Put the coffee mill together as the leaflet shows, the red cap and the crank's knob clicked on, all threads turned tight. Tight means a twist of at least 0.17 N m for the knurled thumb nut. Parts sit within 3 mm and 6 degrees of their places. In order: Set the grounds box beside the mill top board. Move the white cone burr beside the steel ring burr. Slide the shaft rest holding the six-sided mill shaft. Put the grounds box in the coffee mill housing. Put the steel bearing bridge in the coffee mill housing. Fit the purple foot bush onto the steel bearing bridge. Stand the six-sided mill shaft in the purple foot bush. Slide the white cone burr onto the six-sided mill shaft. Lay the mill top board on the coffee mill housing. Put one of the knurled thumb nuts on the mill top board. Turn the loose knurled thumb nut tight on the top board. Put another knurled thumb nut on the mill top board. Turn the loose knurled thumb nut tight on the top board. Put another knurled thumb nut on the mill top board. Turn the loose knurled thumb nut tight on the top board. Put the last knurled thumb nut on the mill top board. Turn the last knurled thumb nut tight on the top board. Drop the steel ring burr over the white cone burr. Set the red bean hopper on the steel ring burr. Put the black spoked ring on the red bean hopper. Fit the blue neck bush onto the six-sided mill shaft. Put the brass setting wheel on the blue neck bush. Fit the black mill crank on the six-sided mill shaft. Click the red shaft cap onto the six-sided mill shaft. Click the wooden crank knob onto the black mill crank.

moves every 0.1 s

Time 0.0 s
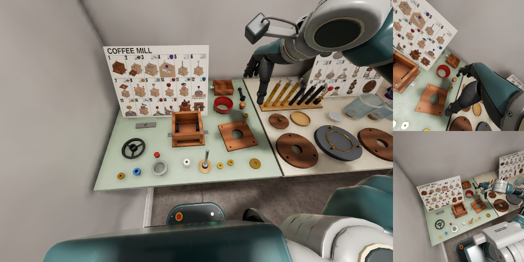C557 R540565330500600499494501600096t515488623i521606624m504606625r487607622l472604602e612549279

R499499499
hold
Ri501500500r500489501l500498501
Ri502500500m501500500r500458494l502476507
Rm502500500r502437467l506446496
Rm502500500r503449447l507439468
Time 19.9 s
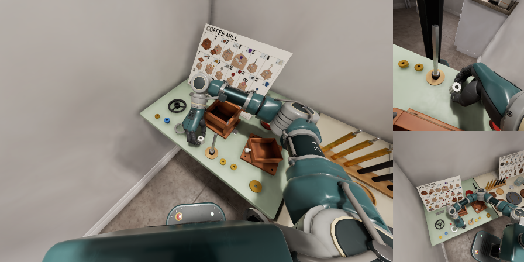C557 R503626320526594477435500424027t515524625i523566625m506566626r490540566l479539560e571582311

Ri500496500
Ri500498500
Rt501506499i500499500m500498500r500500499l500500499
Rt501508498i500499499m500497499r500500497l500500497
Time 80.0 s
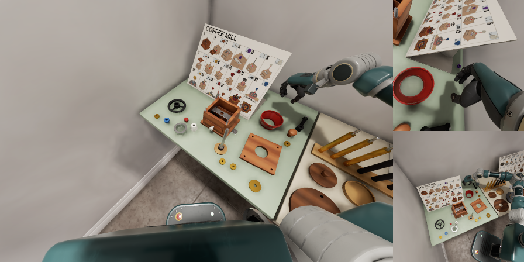C557 R601605362520598509452501588033t515523624i523570626m506571625r490540566l478539559e621551256

R516526549504471495500
R502524553505472495500
R490522556505473495500
R478518555505474496500
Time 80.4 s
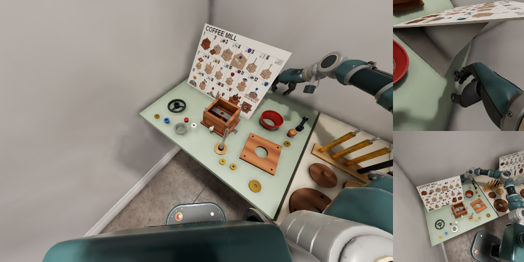C557 R602615384519596522423501563033t515523624i523570626m506571625r490540566l478539559e613549277

R471514552505477497500
R471511541504482498500
R476509528503487498500
R486506513502493499500
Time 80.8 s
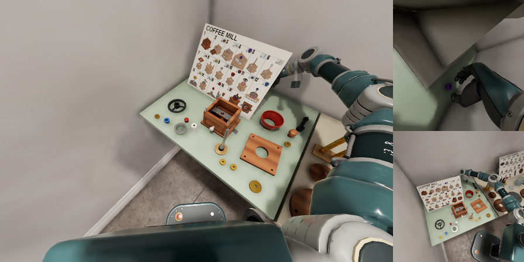C557 R592619400515594531410500543033t515523624i523570626m506571625r490540566l478539559e599557297

R494504504
R499503499
hold
hold
hold
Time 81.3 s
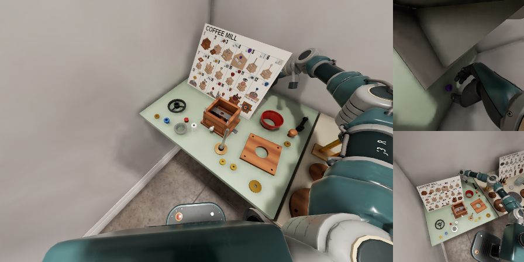C557 R592621401515594531410500543033t515523624i523570626m506571625r490540566l478539559e597558299

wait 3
R499498498
hold
hold
R499499498
hold
hold
R499504498
R499510497500499499500
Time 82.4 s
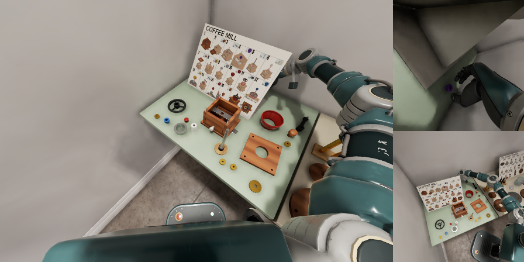C557 R592621401515594531410500543033t515523624i523570626m506571625r490540566l478539559e597558299

R499514497e495506505
R499513498
R499508499
R499504499
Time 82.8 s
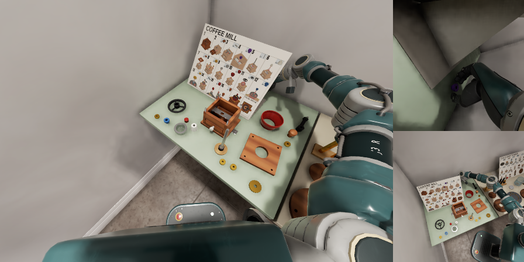C557 R592627400516594531409501542033t515523624i523570626m506571625r490540566l478539559e596560300

hold
R499500498
hold
hold
Ri501500500
hold
R499500498
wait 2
Rt500505500i500495500m500496500
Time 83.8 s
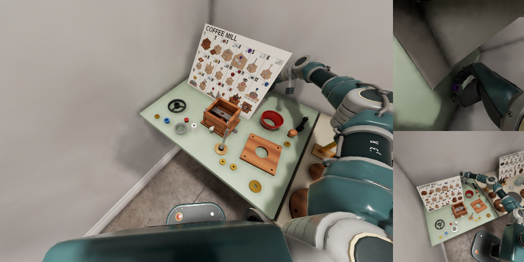C557 R592627400515594532409501542032t515523624i524570625m506571625r490540566l478539559e596561300

hold
Ri500494500m500496500
R499500498500500500500t500504500i500494500m500496500
Rt500504500i500494500m500496500
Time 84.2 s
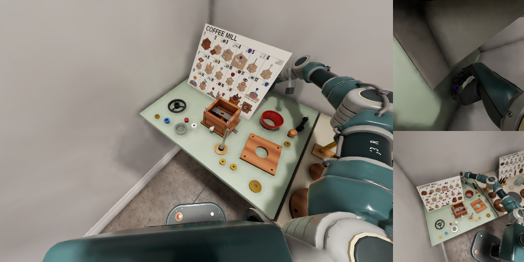C557 R592627400515594532409500542021t515529624i524564626m506565625r490540566l478539559e596561300

Rt500504500i500494499m500496500
Rt500504500i500493499m500495500
Rt500499500i500498499
Rm500495500
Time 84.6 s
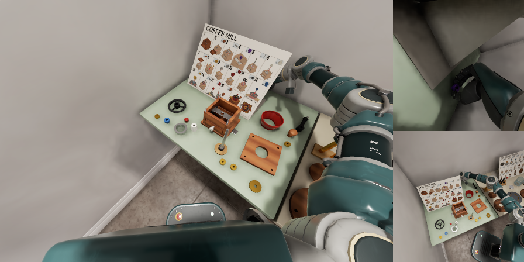C557 R592627400515594532409500542017t514529625i524561625m506561625r490540566l478539559e596561300

Rt501505498i499498499m500499499
Rt501511497i499496499m500499499r500500498l500500499
Rt501514497i499495499m500498498r500500497l501500497
Rt501511498i499494499
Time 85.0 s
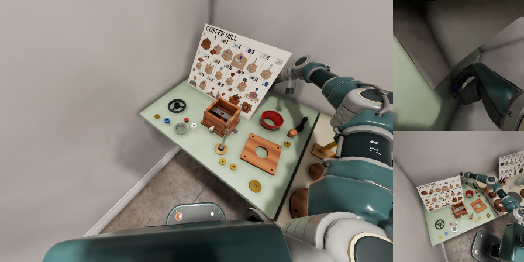C557 R592627400515594532409500542014t515532624i524561625m506561625r490540564l479540557e596561300

Rm500496498r500500497
R499500499r500500497l500500498
Rl500500498
Rt501510497r500500497l500501498
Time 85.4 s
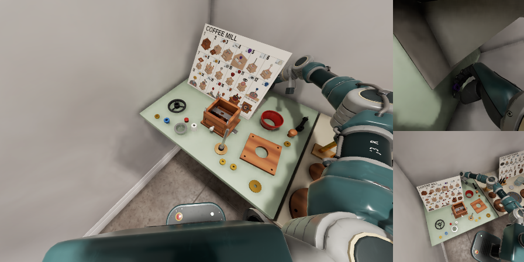C557 R592627400515594532409500542014t515532624i524560626m506561625r490540561l479540555e596561300

R501495498
R503485495r500501497l500501498
R509477484t501508498m500497499l500501498
R518478466t501506498i499495498
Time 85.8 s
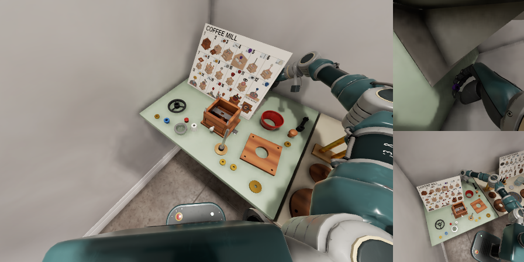C557 R595622396515594531409501542014t515532624i524561626m506561625r490541558l478541552e600558296

R524482451500499500500t501507498r499501499e538486454
R522481445500498500500r499502499e535488449
R513477445499497500500t501509498e530491447
R504474445499496500500t501510498l500500499e524493448
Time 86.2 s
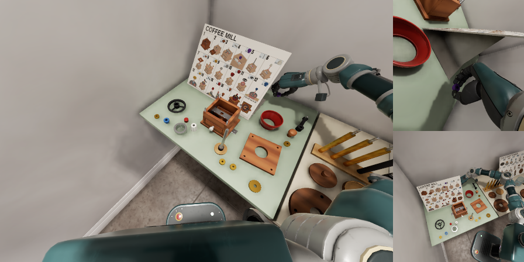C557 R602614375515594532408501540014t515531624i524561625m506561625r490542557l478541552e614553275

R494471447499496500500t501510497i499494498r500501499
R484470449499495500500m500496498
R474470453499495500500
R465471458499495500500
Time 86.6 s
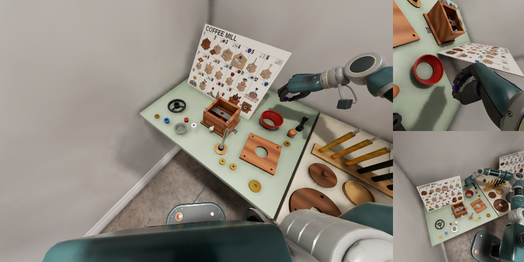C557 R596603357513594532406501534014t515532624i524560625m506561625r490543556l478541551e621553256

R457474464498494500500
R450478471498494500500
R445483477499494500500
R442488482499495500500t500508498i499495498m500497499
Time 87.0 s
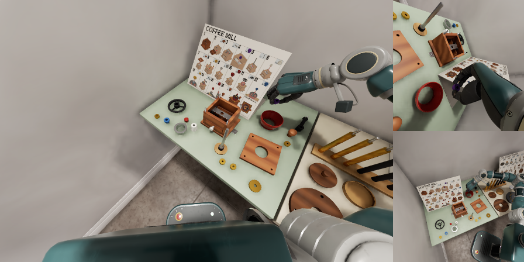C557 R574594344511594532403502526014t515532624i524560625m506561624r490543556l478541551e622553250

R440494487499495500500t500507499i499496499m500498500
R439498493499495500500
R439503497499496500500r500500501l501500501e492489531
R439507501500496500500t501507498e489487537
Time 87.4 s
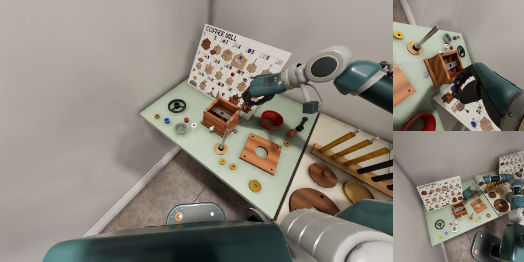C557 R550594342509595531402503520015t514532625i524561626m506562625r490543557l478541551e620551260

R440510504
R441514506t501508497i499494498m500496498
R451518506t501509497r500500499l500500499
R471524503m500495498
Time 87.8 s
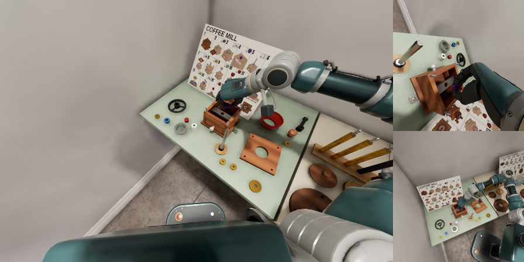C557 R529601344509594532402503519014t515532624i524561625m506561625r490543557l478541551e614546277

R489524500
R498516498
R499507499t501506499i499496499m499497499
R499502500
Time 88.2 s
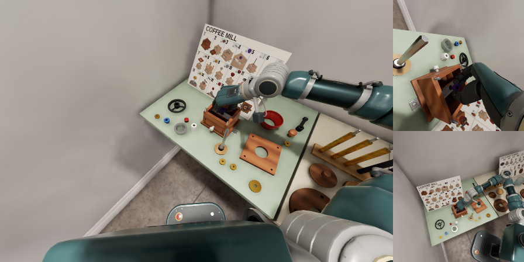C557 R527607344509594532402503519015t515531624i524561625m506561625r490543556l478541551e612548280

Rr500500501l500500501
Rm500498499
hold
hold
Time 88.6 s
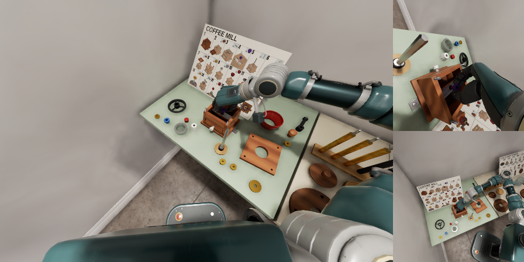C557 R527607344509594532402503519015t515531624i524561625m506561625r490543557l478541552e612548280

hold
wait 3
R499501501496500501500
R499502502492500501500e497497506
R500503502490500501500
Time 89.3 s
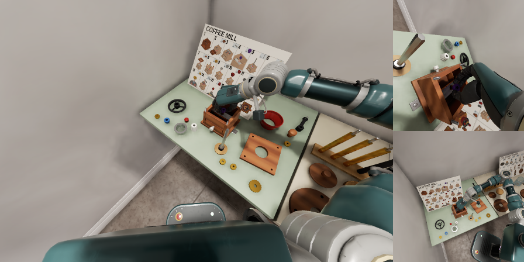C557 R527608345508596527402503519015t515531624i524561625m506561625r490543557l478541552e611548281

R499502501491499501500
R499502500494500501500
R499500500497500501500
Rt500507498
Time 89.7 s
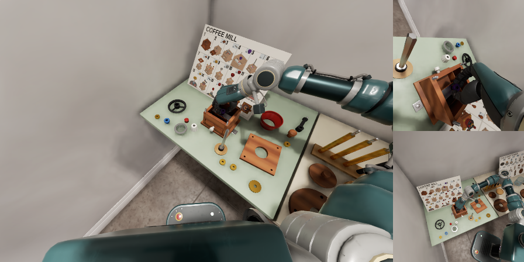C557 R527609345506598518402503518015t515531624i524561625m506561625r490543557l478541552e610548283

hold
hold
R499500498
R499501497
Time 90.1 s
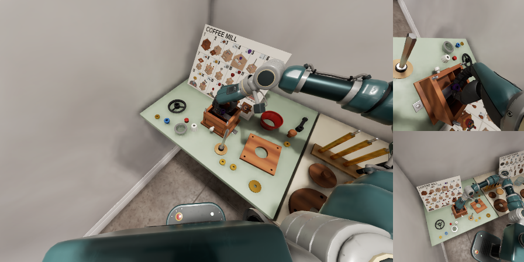C557 R527609345506598517402503518014t514532624i524561626m506561625r490543557l478541552e610548283

hold
R499501498
R499502499
R499503499
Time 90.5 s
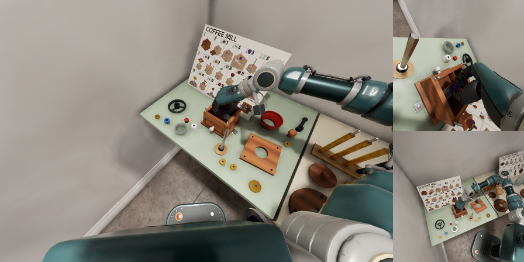C557 R527610344506598517402503518014t514532624i524561626m506561625r490543557l478541552e610549283

R499503499
R499502499
R499501499
hold
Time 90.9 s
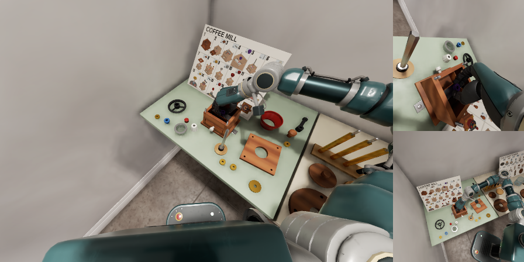C557 R527611345506598517402503518014t514532624i524561626m506561625r490543557l478541552e610549283

hold
Rt500503499i500498499m500499499
R499499499t501500500i500501500m500500501
Rt500499500m500501500
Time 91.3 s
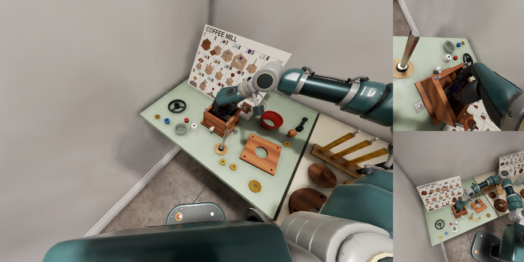C557 R527611345506598517402503518015t514531624i524561625m506562625r490543557l478541552e610549283

R499497499t500499500i500502500m500502500
R499493499t500498500i500502500m500503500
R499489499t500497500i500503500m500503500
Rt500496500i500505500m500504500r500500502l500500501
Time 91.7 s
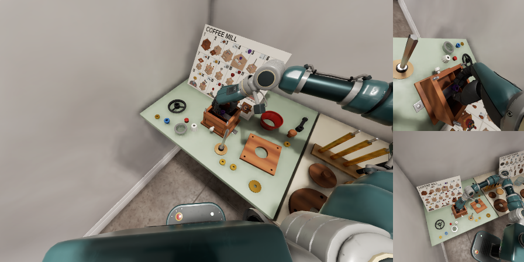C557 R527609345506598517402503518019t514529624i524563625m506564625r490543557l478541552e610548283

Rr500497504l501498505
R500499499r500497504
Rt501500500r500499502l500499502
R499499499t501504500i500497500m501498500r500500505l500499504
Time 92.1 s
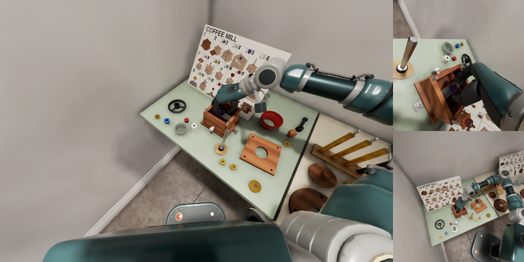C557 R528608344506598517402503518027t514526624i524568625m506568625r490540561l478539556e610548283

Rt501506500i500495500m501496500
Ri500495500
Rt500504500i500495500m500496500
Rt500504500i500495500m500496500
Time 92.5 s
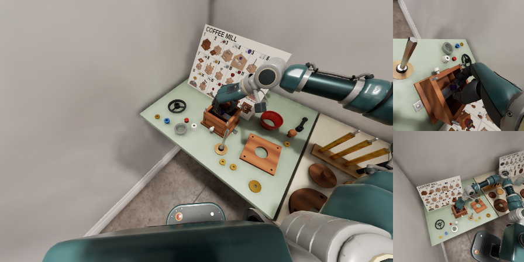C557 R527608345506598517402503518016t515532624i524562626m507563625r490540566l478539560e610548283

Rt500504500i500494500m500496500
Rt500504500i500494500m500495500
Rt500504500i500494500m500495500
Rt500504500i500494500m500495500
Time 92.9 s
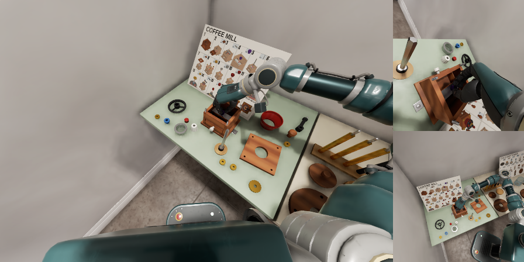C557 R527608345506598517402503518005t515536624i524555626m507558625r490540566l478539560e610548283

Rt500504500m500495500
R499499499499500500500t499504500m500495500
R500499501495500501500t499504500m500496500
R500499502490500503500t500504499i499497499m499498499
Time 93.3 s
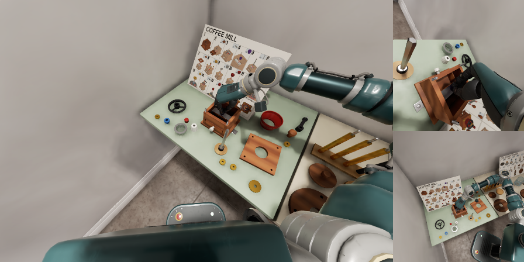C557 R527607345506599516402503518000t515540625i524551626m507552625r490540566l478539560e610548284

R500500503487500504500t501509497i498495498m499496498r500500498l501501498
R500500502487500504500t502514495i498493497m499494497r500500497l501501497e493501510
R499503501492499502500t501505498i499497499m500498499r500500497
R499505500t501503499i500498499m500499500r500500497l501500497
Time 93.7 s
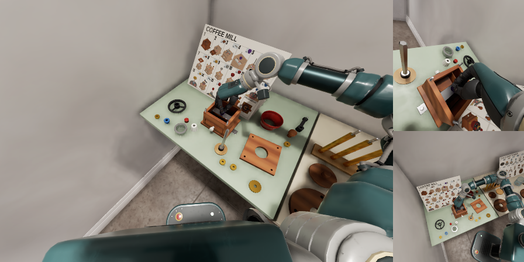C557 R528608345500600499401500517000t515543624i524550625m506551625r490540563l479540557e607549287

R499508498500500500500r500500497l500500498
R499509498t501506498i499494498m500498499r500501498
R499511499l500501499
R499514499
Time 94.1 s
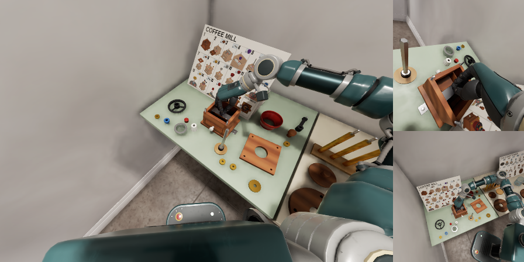C557 R528609346500600499402500517000t515541624i524548625m506550624r490541560l479540555e607550288

R499516500
R500517500t501510497
R500518500t501511496m500499500r500501499l500500499
Rt501512496i499497499r500501498
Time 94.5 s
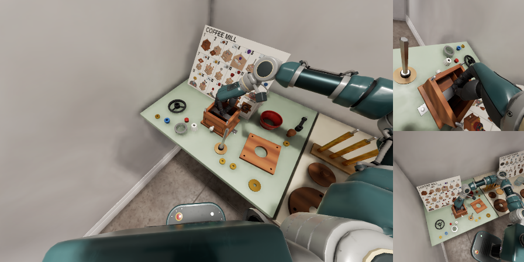C557 R527610346500600500402500517000t515540625i523546624m506549622r490541560l479540555e607550289

Rt501514495m500498500l500500498
R500515500t502515495i498496498r499501498l500501498
R500506500
R499498500
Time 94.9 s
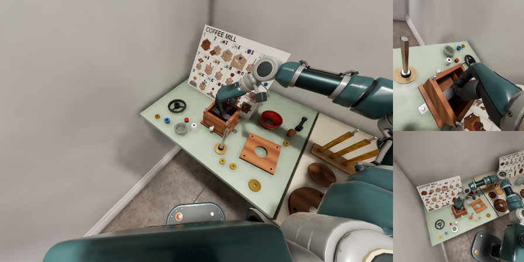C557 R528610346500600499402500517000t515541624i524547624m506548622r490543558l478541552e607550288

R499496501t501514495m500498500r500501498l500500499
hold
hold
hold
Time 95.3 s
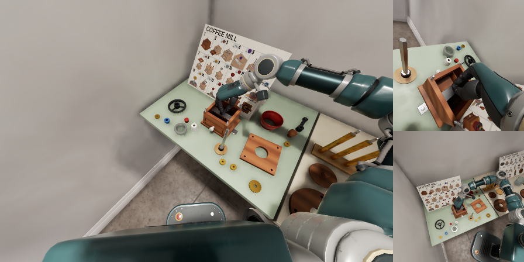C557 R528609345500600498401501517000t515542624i524548625m506549623r490543556l478541551e607550287

R498498499
R498497499t501507497i499499500m500502500r500499502l501500501
R499494499t501495499i501509501m500511501r500499503l501498503
R499492499t500486501i500517501m501516502r500498508l501498507e500495499
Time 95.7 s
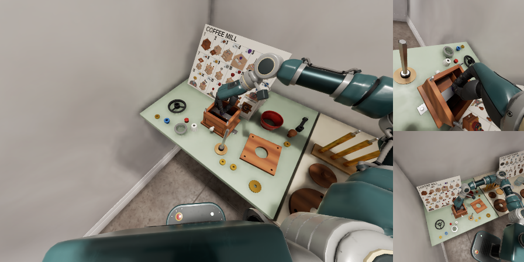C557 R527608345500600498401500517000t515542624i524549625m506550623r490543557l478541552e607549287

R500487499t500485501i501514500m500515502r500498507e500494499
R499483499i500511500e500494499
R499485499r500499503l500500502
R499492498
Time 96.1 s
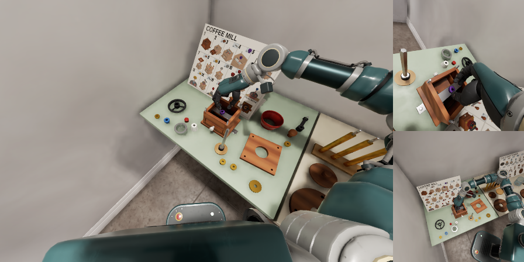C557 R527602345500600499401500517023t515528624i524565626m506567625r490540565l479539559e607546287

R499497499
hold
hold
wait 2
Rt500505500i500494500m500495500
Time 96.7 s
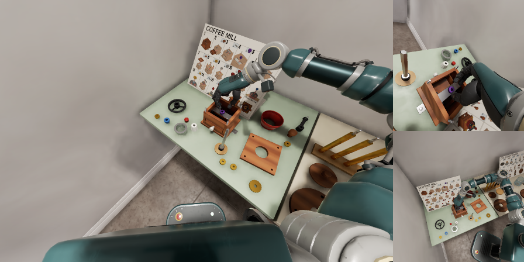C557 R527601345500600498401500517024t515527624i524566626m506567625r490540566l478539559e607546287

hold
Rt500505500i500494500m500495500
Rt500504500i500494500m500495500
Rt500504500i500494500m500495500
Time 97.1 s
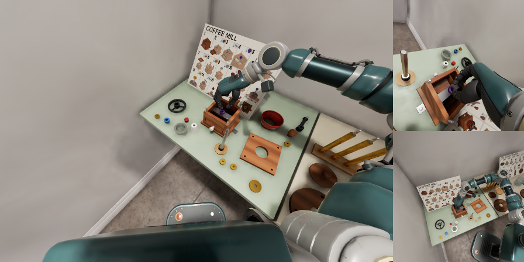C557 R527601345500600498401500517012t515533624i524559626m506561626r490540566l478539559e607546287

Rt500504500i500494500m500495500
Rt500504500i499494500m500494500
Rt500505500m500494500
Rt500505500m500495500
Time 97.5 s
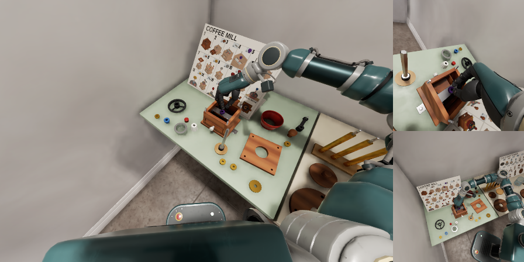C557 R527601345500600498401500517000t515538624i524552626m506553626r490540566l478539559e607546287

Rt500505500i500498499
R500502499t500501499i500498499m500498499
R500507499t501506498i499497498m500496498r500500499
R499512499t501511496i498494498m499494497r500500497l501500497
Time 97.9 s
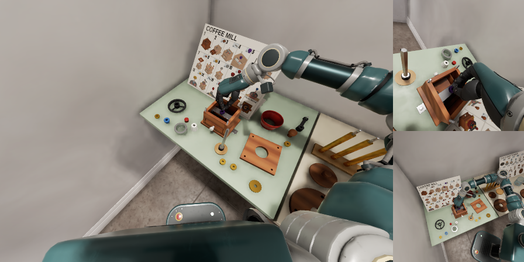C557 R528603345500600498401500517000t515541624i523550625m506550625r490540566l478539559e608547287

R499513499i499495498
R499512499t500503499i500498499m500498499r500500497
R499510499i500498499r500500497l500500498
R499510499l500501498
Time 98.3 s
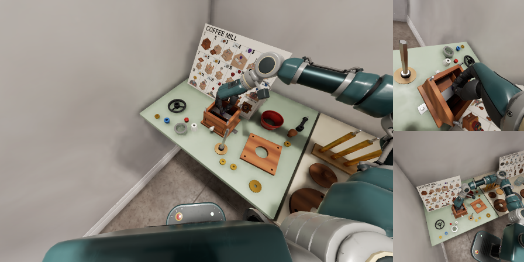C557 R528608345500600498401500517000t515541624i524550625m506550625r490540562l479539556e607549287

R499509499r500501498
R500510499t501506498i499497499
R500513499t501511496i498492497m499495498
R500515500t502515495i497491497m499495498r500501498l500501498
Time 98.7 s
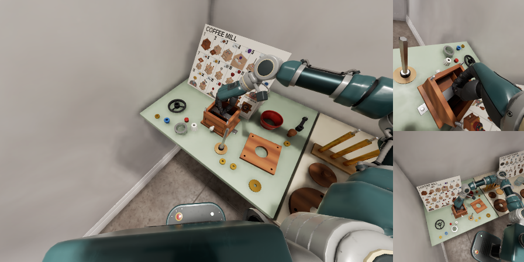C557 R528609346500600499402500517000t515540624i524549625m506548623r490541560l479540555e607550288

R500518500
R500520500r500501497l500501498
Rl500501498
hold
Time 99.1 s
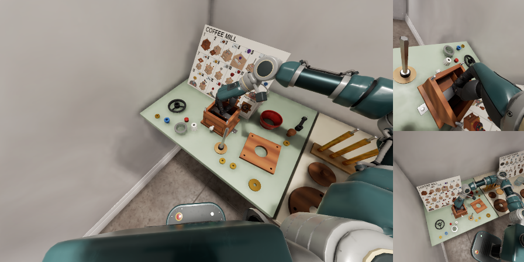C557 R527610347500600500402500517000t515541624i523548625m505547623r490542558l478541552e607550289

Rt502514495r499501498
R500514500e500500500
R500503500
R500497500
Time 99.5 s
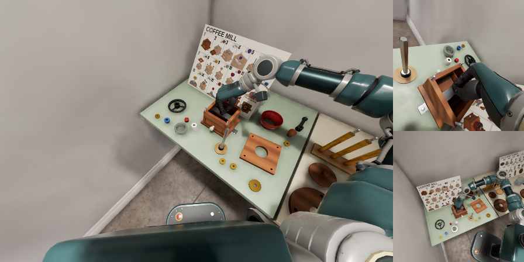C557 R528609346501600499401501517000t515541624i523548625m506547623r490542556l478542551e607549288

R499497500
R499497500r500501500
R499498500501500500500
hold
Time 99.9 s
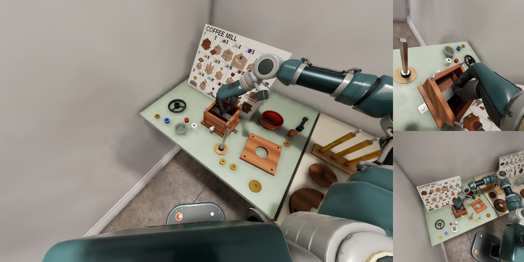C557 R528609345500600498401501517000t515541624i523548625m506548624r490543556l478542551e607549288

Rt502511497i499494498m500497499
R499498500t501508497i499496498m500499499r500500501
R499497500t501500499i501505501m501507501r500500503l500500502
R499496499t500490500i501514501m501515501r500498505l501497505
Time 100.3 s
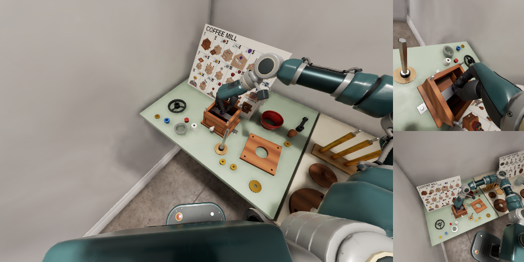C557 R528608346500600499401501517000t515540624i523548625m506551624r490543558l478542552e607549287

R499494499t500487500i501519501m500517501r500498508l501496506
R499490498i500515500r500498506l501498506
R499483499r500499504
R499483499
